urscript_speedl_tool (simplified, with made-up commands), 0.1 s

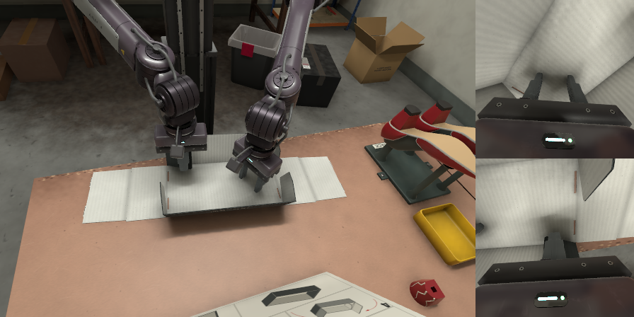R -80 524 395, 1 100 -4, -99 0 -17, 0. L 92 545 375, 0 100 0, -70 0 71, 45. Base. Camera 559, 8 77 63, 99 -11 0

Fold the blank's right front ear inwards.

right: speedl(in_tool([-0.056, -0.030, 0.013, 0.00, 0.00, 0.00]), a=5)
right: rq_move(255)
left: speedl(in_tool([0.000, 0.000, 0.000, 0.00, 0.00, 0.00]), a=5)
left: rq_move(150)
set_base([0.000, 0.000, 0.00])
